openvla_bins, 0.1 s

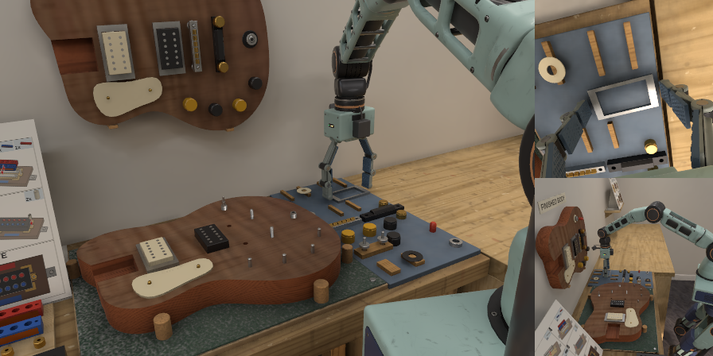R 185 21 983, 5 93 36, 87 -22 44, 102. Base. Camera 412, -5 -93 -36

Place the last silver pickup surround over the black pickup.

128 128 128 128 128 128 189 128 128 128
